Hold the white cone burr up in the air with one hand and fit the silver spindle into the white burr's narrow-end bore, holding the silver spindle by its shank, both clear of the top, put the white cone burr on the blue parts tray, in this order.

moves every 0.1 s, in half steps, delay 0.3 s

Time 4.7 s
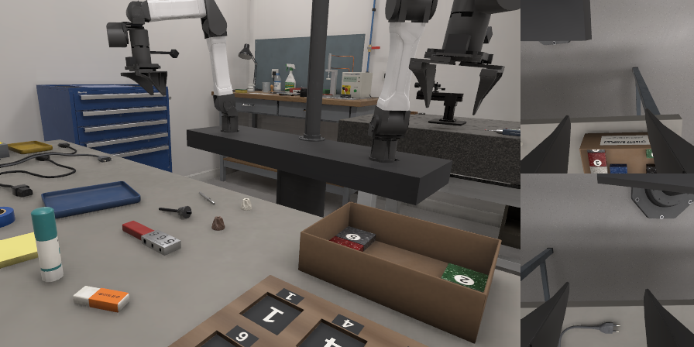C516 R412521554501600501572500431075 L589515408501600500573499432075

hold
R502504488498498499500 L491506496497496501500
R506510468496496500500 L475514493495488502500
R515516437492488499500 L452528491494478504500
R529524406489480500500 L430542488493468506500
R543528381487472500500 L412554490495462507500
R556534367486468497500 L397562495497458507500
R562536363486464497500 L390562501500456506500
R569538363486464497500 L386558506502456505500
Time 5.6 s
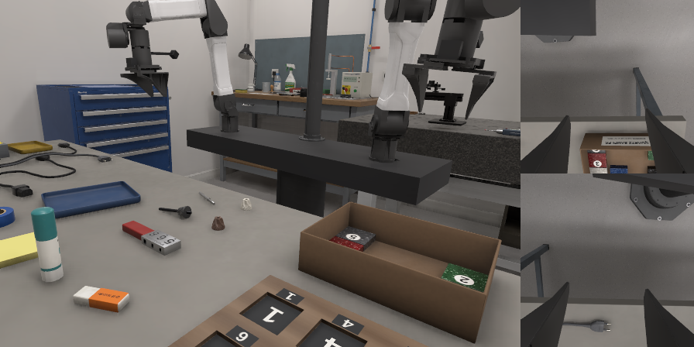C516 R414522547501600500576499435075 L584518408500600500576500435075

R570536364486462497500 L387552511505456504500
R572536360486462497500 L389548516509456504500
R570536360486462497500 L391542523513456500500
R569536362486462497500 L390536531517456500500
R568536365485462499500 L389528533520456497500
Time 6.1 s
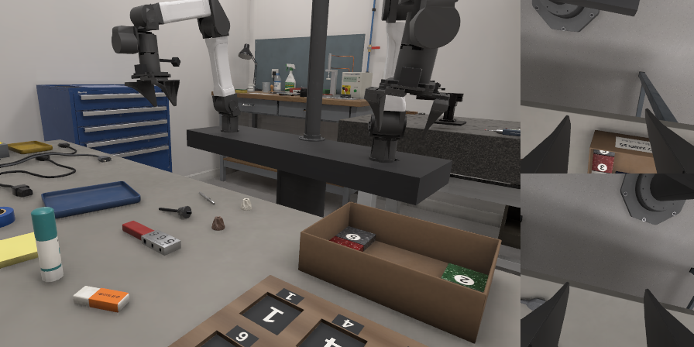C516 R427528523504600495590494458075 L566528410498600502586503450075

R563534366485460499500 L390524531523458496500
R563536366485458499500 L393522528524458494500
R565540362484456498500 L393522528526460493500
R569544363483456500500 L394522526528460493500
R572544365483458500500 L392520526530460494500
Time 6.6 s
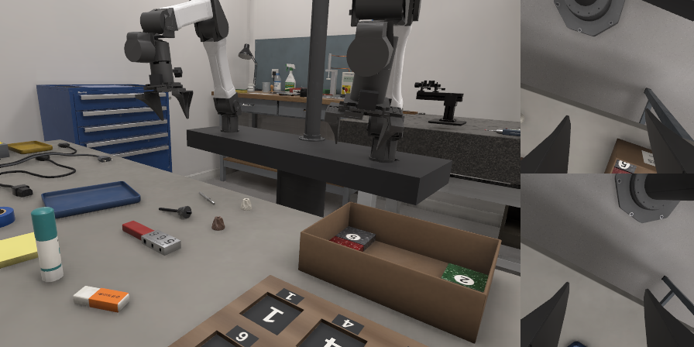C516 R440535499508599490598491484075 L546535415498599511594505468075

R570540366481458499500 L393522524532460495500
R567538367480458501500 L393524524533460493500
R566538369478456500500 L393528524534460494500
R570542370478456500500 L392532526536460494500
R571546373476456502500 L391536527536460494500
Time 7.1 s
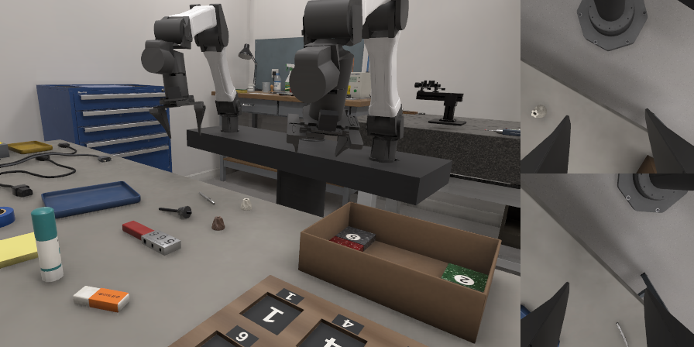C516 R453543474511598484599491511075 L527541418498597525599505486075

R575550374476456502500 L388542531536460494500
R570552387476460502500 L396550527533464497500
R562556404478466500500 L409560521526470499500
R546554434485474501500 L434558516520478499500
R528546459 L458550510
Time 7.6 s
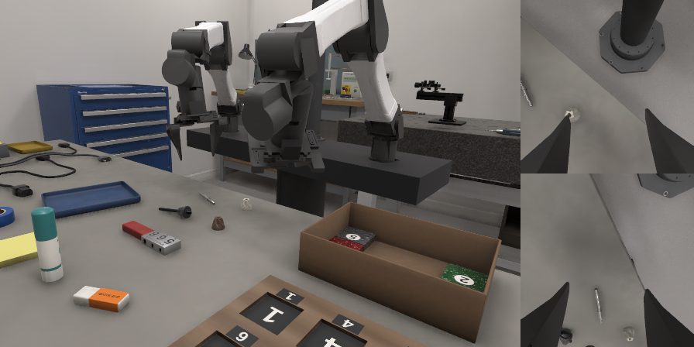C516 R466551449515595474593496536075 L507549420494591541600503506075

R513534482496490500500 L477534504
R504520491 L488518504504494501500
hold
L495506502502498501500
R501506496
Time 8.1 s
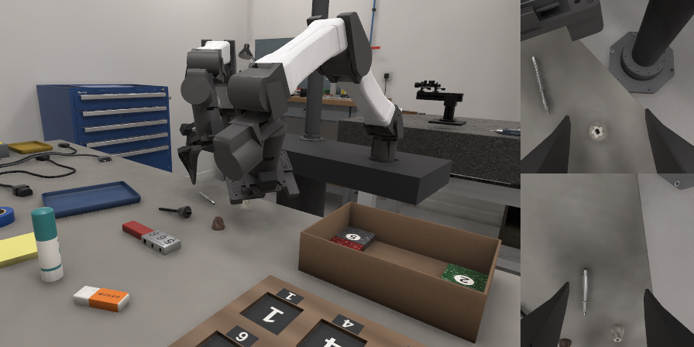C516 R474560438518593469587500550075 L496559423491586550598500518075

hold
hold
hold
R500502494498500499460 L496504499500498500466
R499500487494502498460 L495510492497498501500
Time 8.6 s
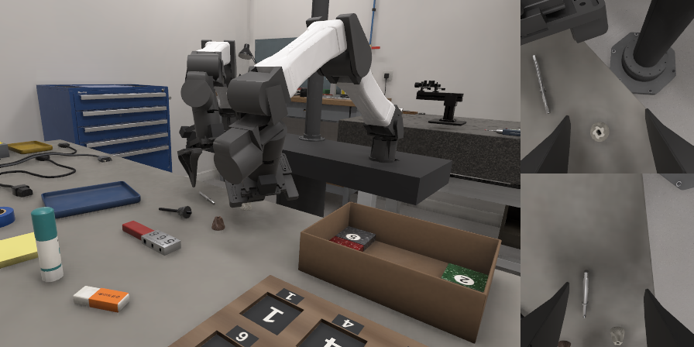C516 R474561437518593469586500550075 L496560424490586550598500518075

R496498477489504496463 L494516481492498504500
R493498463482506496500 L489526472487498506500
R492498448474506495500 L485534467482498508500
R492494437470506495500 L486538469483498506500
R495496434468504494500 L489540472485498505500
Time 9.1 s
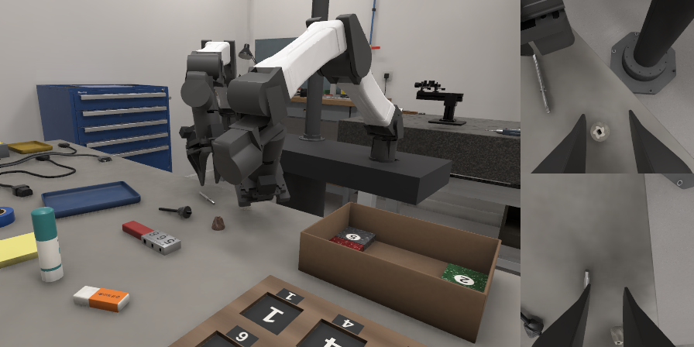C516 R474561437518593468587501550027 L496560423490586550598501519041

R497504445 L491538479
R500510461 L493536485
R503514475488502498500 L495534490
R505518487 L498530493
R504516491 L500526496
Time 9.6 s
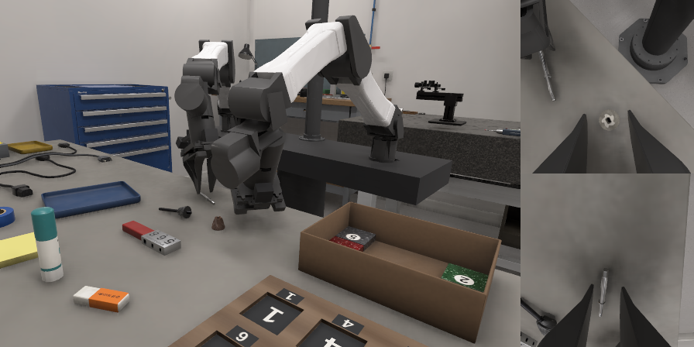C516 R472563430518589457588505547027 L494565419486589544598506519041

R502518490496502499500 L499520497499500497500
R501518492 L499516497
hold
R499516491498500499500
L501508496
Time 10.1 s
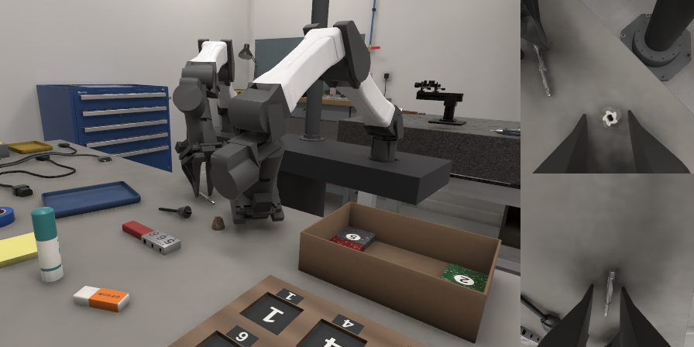C516 R472565429519587454588505547027 L493569418486589543598507519041

hold
hold
R499514491497500501473 L501508498498498499460
hold
hold
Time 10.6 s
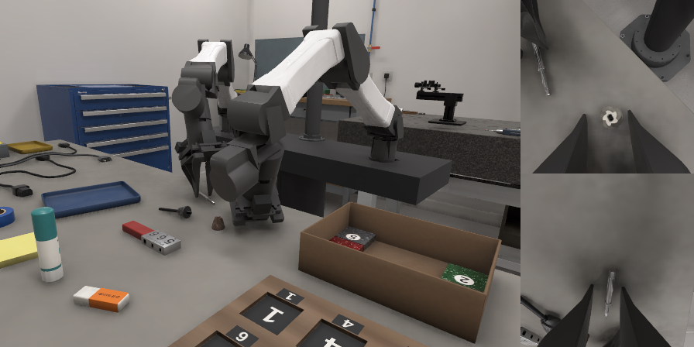C516 R472565429520587455588504547027 L493570418486589543598506518041

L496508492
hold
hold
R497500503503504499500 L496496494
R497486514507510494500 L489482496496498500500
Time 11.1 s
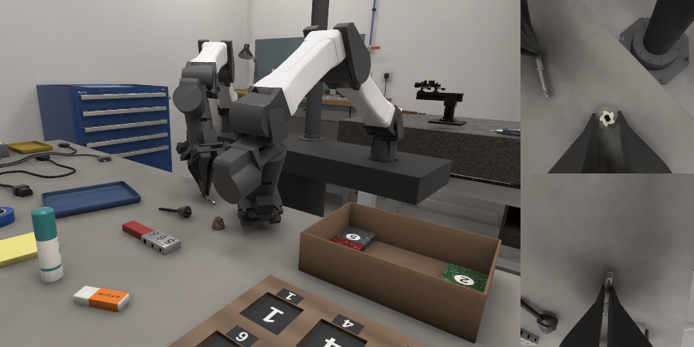C516 R473565429521587455588503547005 L494569419486589544598506519022

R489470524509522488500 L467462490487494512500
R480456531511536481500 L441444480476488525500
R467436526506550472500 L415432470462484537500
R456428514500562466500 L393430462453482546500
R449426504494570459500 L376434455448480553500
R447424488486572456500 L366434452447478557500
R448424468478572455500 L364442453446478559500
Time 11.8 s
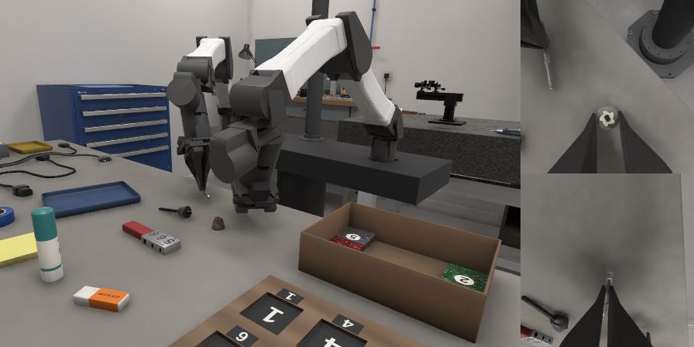C516 R470560431520587455593497536005 L490563418480591537597513520023

R446420450469568452500 L361448454448478559500
R444416434461564451500 L359456455448476559500
R442410427455560449500 L355458454449474562500
R439404424449556449500 L356460457451472567500
R436398427446552445500 L357456459454470570500
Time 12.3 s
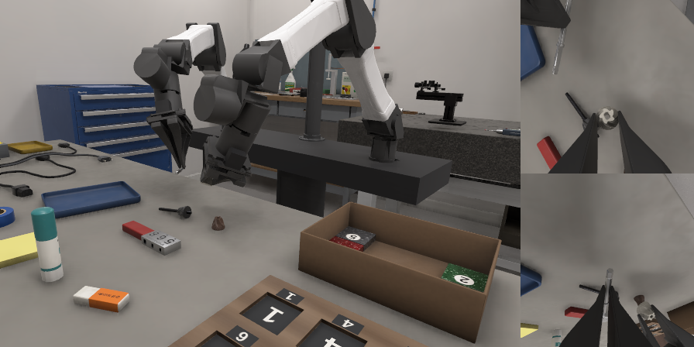C516 R458549432517580443597477497005 L471553416453588510587545520021

R440396439447548442500 L366444464458468576500
R450396451450544439500 L374430472464466585500
R469408474459540433500 L396418482471464589500
R489424494471536429500 L415402494478466592500
R511446515484530428500 L441388503486470593500
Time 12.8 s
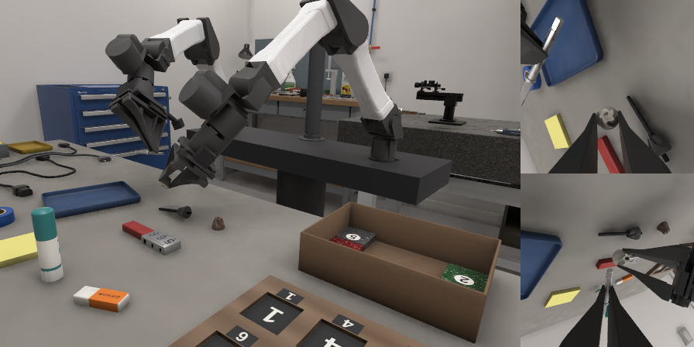C516 R445537424513561422582449473005 L450552414429568484567573515021

R527464530496524430500 L465378508491474591500
R543484540507518436500 L485382511498480580500
R551498545515514444500 L498394512500484568500
R547502539514508456500 L503416510501488554500
R536500530509506469500 L504440506
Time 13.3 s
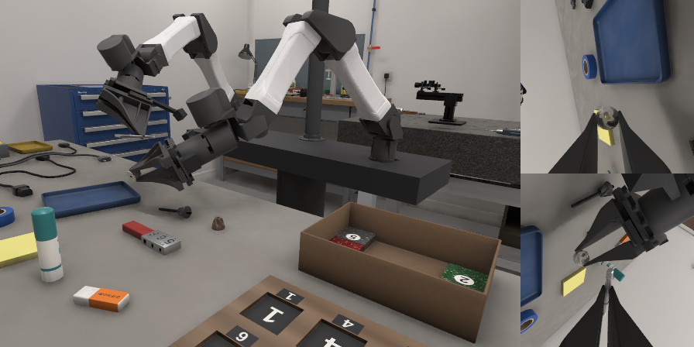C516 R441529425513546412550420466005 L437546416412532466529595514021

L504462501
R514492509 L503476499
R507488503498500495500 L501486498501498509500
hold
hold
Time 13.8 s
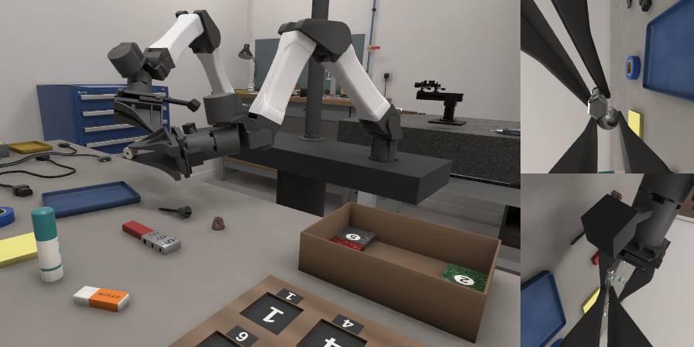C516 R448531432519549415527414456005 L437534419409508460502599515021

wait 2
R505498504501494498500 L501496503501504503500
R507504509504488500500 L504494508500508504500
R512506513507478498500 L503494514499514504500
R519510518507470498500 L505494521496518505500
R523512519510466497500 L506494524496520505500
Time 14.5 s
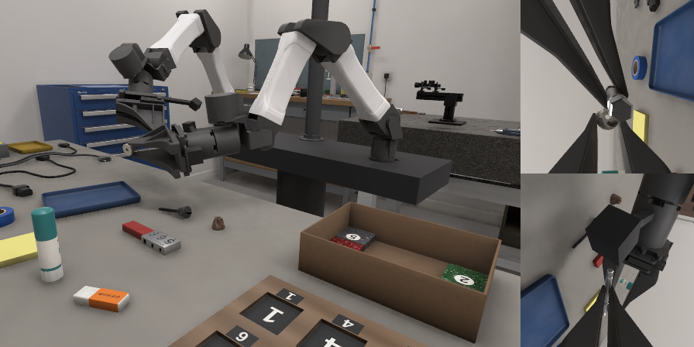C516 R448532433519550415525414455005 L437533419409505460499599515021

R522510517510466495500 L508494524496520505500
R517506511508470496500 L507494522496518505500
R511504506508476496500
R507506505505484498500 L503494510497510503500
R503506503
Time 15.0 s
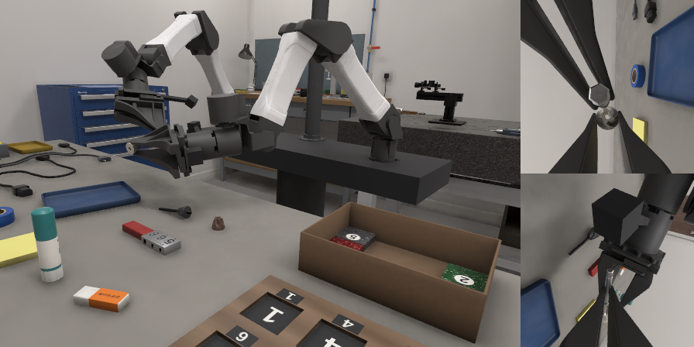C516 R449531433529551419531415458005 L438533421406505467499599515021

R503508503 L501498503
L499498502
hold
hold
hold
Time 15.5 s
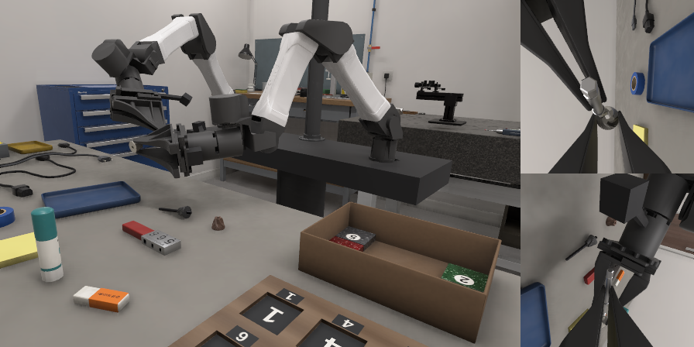C516 R450531432536552423534415459005 L439533422404504472499599515021

R503504503
R501506503
hold
R501508503503496499500
R502506501
R502506501
hold
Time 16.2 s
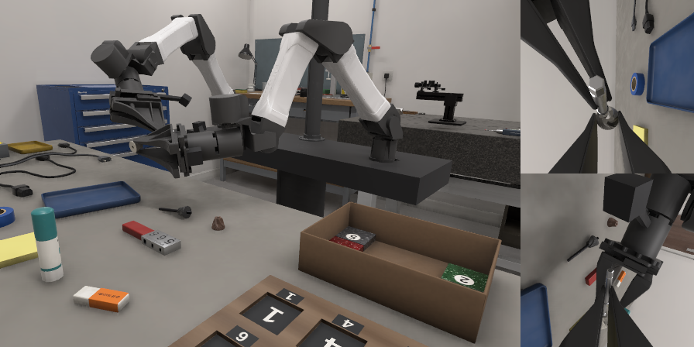C516 R449531432537552423534416459005 L439533422404504472500599515021

hold
hold
R503502503
hold
hold
R503498499497498497500
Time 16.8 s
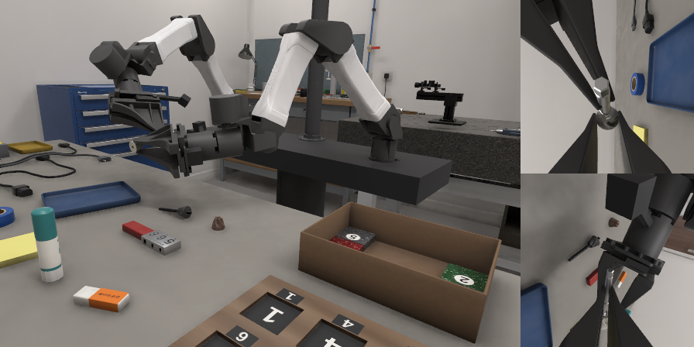C516 R449532432537553424534416458005 L439533422404504472499599515021

R500494496495500496500
R498494493
R497496490496500494500
R498500493497498497500
R498506495501498498500
hold
R497506497
L499498502
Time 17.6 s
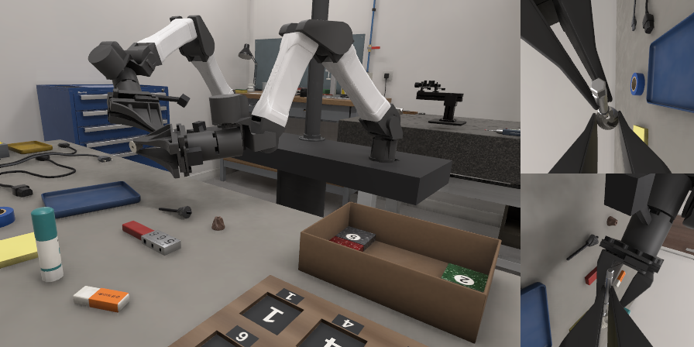C516 R449532431537552423533415459005 L439533422404504472499599515021

hold
R496506499
hold
hold
hold
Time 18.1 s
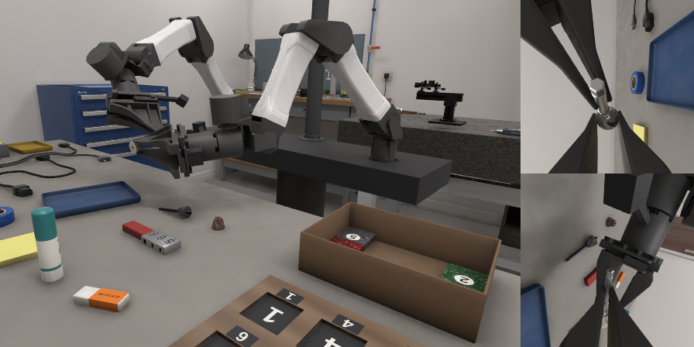C516 R449532431539552424533415459005 L439533422404504472500599515021

R496508500501502503500
R500510500
R504514500504500501500
R505510498
R502506494501500503500
hold
R498506495
R495506496
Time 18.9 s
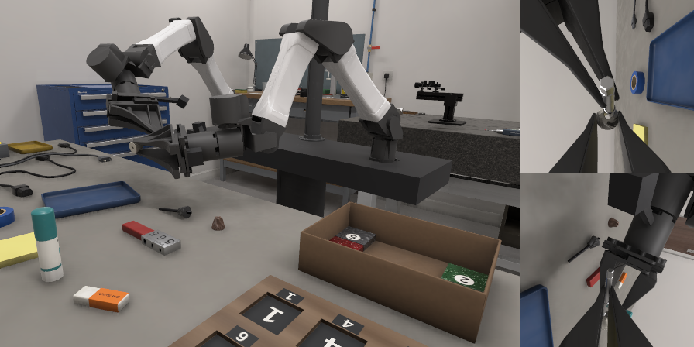C516 R449533431539552424533415458005 L439533422404504472500599515021

hold
R495504496
hold
hold
R495504496499500504500
R496502494
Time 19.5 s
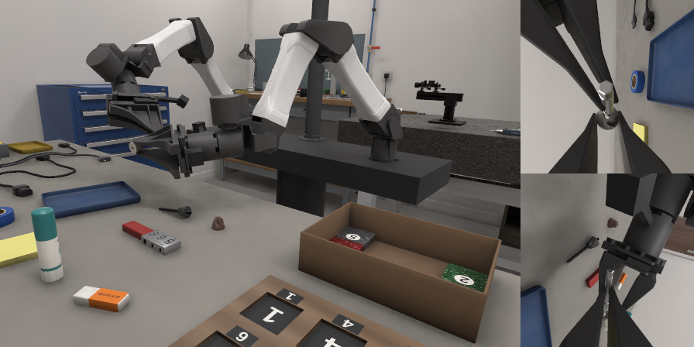C516 R450533430539553424533415458005 L439533422404504472500599515021

R496500494
R496498494497502503500
hold
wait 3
R499494497
R500492500497500503500
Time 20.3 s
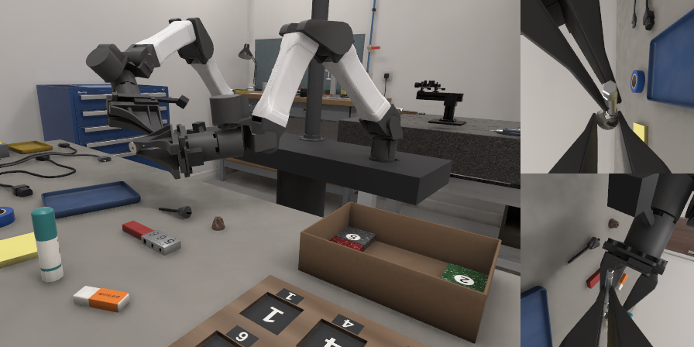C516 R449533430539553425533416458005 L439533422404504471500599515021

R501488503
R501484503
R499484502
R500486500496502505500
hold
hold
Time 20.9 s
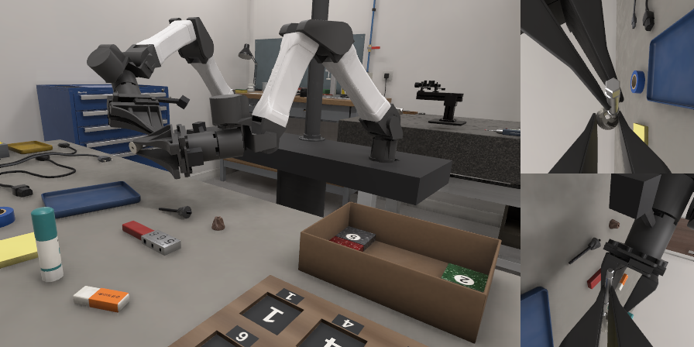C516 R450533431539553425533416458005 L439533422404504472500599515021

hold
hold
R496492494
R496490494 L500496504497504501500
L500496506
R494490493
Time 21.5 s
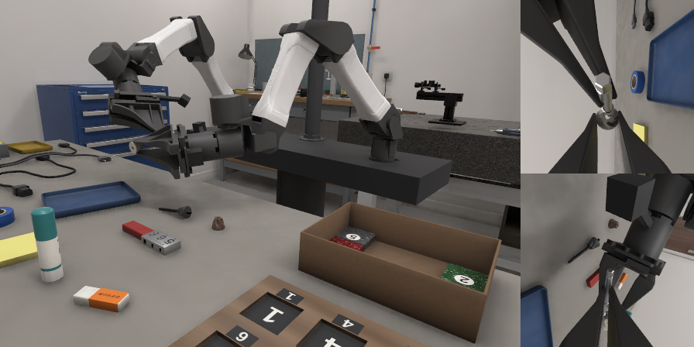C516 R450532431538553424534416458005 L439533422404504472500599515021

hold
R495494496497500503500 L500498506497504501500
hold
L500498504
hold
